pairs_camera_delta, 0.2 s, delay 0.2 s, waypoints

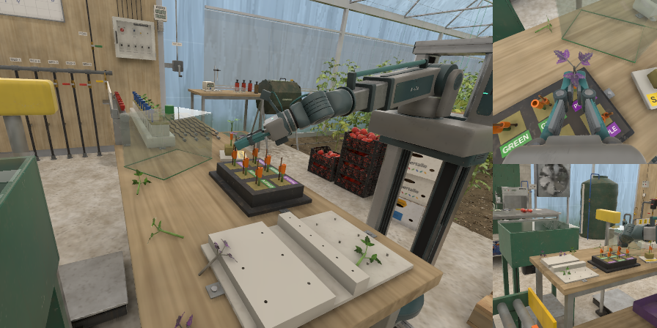R -16 -57 716, -90 40 19, 4 -36 93, 4. Camera 1174, 7 -93 -35

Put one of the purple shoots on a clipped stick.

position x=+0 y=+4 z=+1 rotation rx=+0.4 ry=-0.4 rz=-0.1 grip=+1
